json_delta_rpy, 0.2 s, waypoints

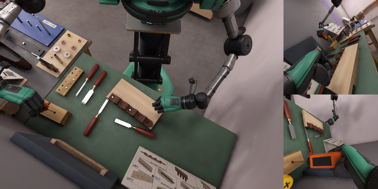R 522 -464 1060, 53 18 -83, -9 98 15, 1, tips 4 40 119, 24 61 124, 4 52 121, -12 54 121, -28 58 109. L 431 33 928, 3 -50 -87, -6 87 -50, 0, tips 21 -44 81, 18 -48 125, 6 -44 74, -10 -40 66, -22 -39 60. Base. Camera 663 -55 1732, -33 2 -94, -5 100 4

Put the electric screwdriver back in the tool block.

{"right": {"position": {"x": 1.0, "y": 0.9, "z": 1.2}, "rotation": {"roll": -0.1, "pitch": 0.1, "yaw": 0.0}, "grip": 0.00, "thumb": {"thumb_x": 4.9, "thumb_y": 22.7, "thumb_z": -9.0}, "index": {"index_x": -3.0, "index_y": -17.4, "index_z": -5.7}, "middle": {"middle_x": 0.4, "middle_y": -3.8, "middle_z": -2.0}, "ring": {"ring_x": 0.0, "ring_y": -0.8, "ring_z": -0.1}, "little": {"little_x": 0.1, "little_y": 0.0, "little_z": 0.0}}, "left": {"position": {"x": -0.1, "y": 0.3, "z": 0.1}, "thumb": {"thumb_x": 0.0, "thumb_y": -0.1, "thumb_z": 0.1}, "index": {"index_x": -0.8, "index_y": -0.1, "index_z": -0.3}, "ring": {"ring_x": 0.2, "ring_y": 0.3, "ring_z": 0.3}, "little": {"little_x": 0.2, "little_y": -0.2, "little_z": 0.4}}}
